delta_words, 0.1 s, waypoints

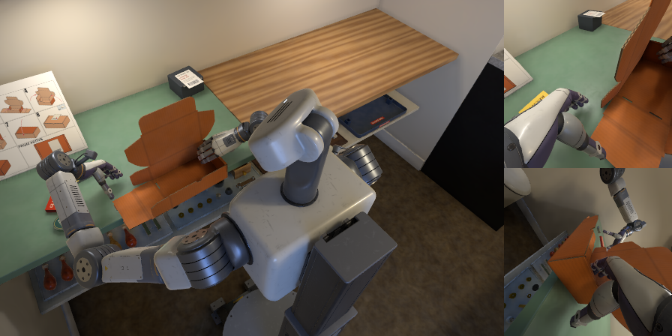R -110 973 867, -44 82 37, -76 -13 -63, 94, tips 15 -8 124, 21 101 125, 4 101 126, -13 102 122, -27 101 104. L -438 964 715, 48 86 -15, 6 -21 -98, 94, tips 15 8 124, 21 -102 125, 4 -101 125, -12 -102 122, -28 -100 105. Base. Camera 1873, 2 77 64, 100 -3 0

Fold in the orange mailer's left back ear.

R up 28 near 7 tipnear 6 cw 4 tipright 5 open 1t500500500i500500500m500500500r500500500l500501500 L near 1 tipaway 0 close 1t500500500i500500500m500500500r500500500l500498499 B499500500
